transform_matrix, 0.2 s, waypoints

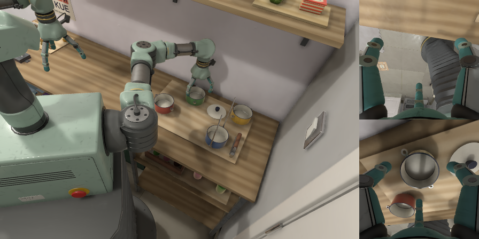R 495 -531 102, 5 -1 -100, -99 -9 -5, 119, tips 0 -67 147, 58 34 147, -58 34 147. L 508 59 298, 0 0 -100, 0 -100 0, 142, tips 0 82 147, 71 -41 147, -71 -41 147. Base. Camera -298 -219 854, 61 -19 -77, -18 -98 10
right matrix: 0.089 -0.995 0.051 0.495 -0.996 -0.090 -0.012 -0.531 0.016 -0.050 -0.999 0.102; gripper: 0.119; thumb: 0.000 -0.067 0.147; index: 0.058 0.034 0.147; middle: -0.058 0.034 0.147
left matrix: 1.000 0.000 -0.002 0.508 0.000 -1.000 0.002 0.059 -0.002 -0.002 -1.000 0.298; gripper: 0.142; thumb: 0.000 0.082 0.147; index: 0.071 -0.041 0.147; middle: -0.071 -0.041 0.147
base: 0.000 0.000 0.000

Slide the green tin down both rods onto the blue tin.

right matrix: 0.107 -0.993 0.056 0.497 -0.994 -0.108 -0.015 -0.532 0.021 -0.054 -0.998 0.101; thumb: 0.000 -0.068 0.147
left matrix: 1.000 0.000 -0.003 0.508 0.000 -1.000 0.001 0.059 -0.003 -0.001 -1.000 0.298
